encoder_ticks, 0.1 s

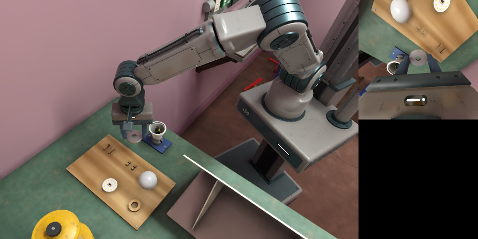R joints -11 44 -35 90 29 55 -98, 613 -118 99, 0 0 -100, 90 -43 0, 49. Torso joints 493. Camera 791 342 738, -39 -53 -75, -85 52 9
1923,2551,1653,3069,2376,2677,937,49,493

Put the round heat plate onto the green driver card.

1908,2462,1648,3184,2336,2646,851,33,494
